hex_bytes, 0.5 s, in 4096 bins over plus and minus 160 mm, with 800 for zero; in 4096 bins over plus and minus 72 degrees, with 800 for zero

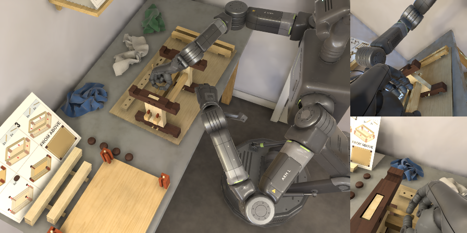R -102 1018 817, -21 90 -37, -87 0 49, 0, tips 18 36 106, 19 54 108, 7 44 68, -10 42 60, -21 41 54. L 91 962 712, -13 90 42, -5 42 -91, 41, tips 15 -19 125, 21 -74 126, 5 -75 126, -13 -75 121, -27 -77 110. Base. Camera 1223, -3 83 55, 100 3 0

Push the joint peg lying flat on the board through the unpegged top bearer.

8727FA83E800800800FFF800800800800800800800800800800800800800800800800800800800800800940800800800800800800800800800800800800800800800800800800
